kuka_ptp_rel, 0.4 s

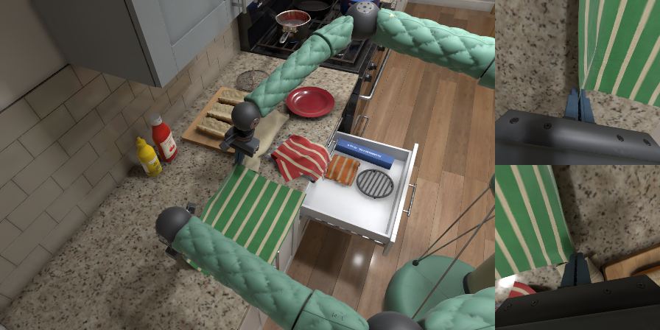R joints 99 36 -110 83 91 -66 -17, 952 -208 514, 20 2 -98, 89 -43 17, 2. L joints 82 20 -80 52 81 -81 -84, 1077 140 512, 14 -12 -98, -90 41 -17, 2. Torso joints 716. Base. Camera 796 518 1366, 11 -64 -76, -99 -7 -8

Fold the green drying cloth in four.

R: PTP_REL {A1 0.21, A2 0.34, A3 -0.09, A4 1.15, A5 -0.54, A6 -0.11, A7 0.89}
R: GRIP(0.0)
L: PTP_REL {A1 -0.02, A2 0.28, A3 0.02, A4 0.55, A5 -0.03, A6 -0.07, A7 0.26}
L: GRIP(0.9)
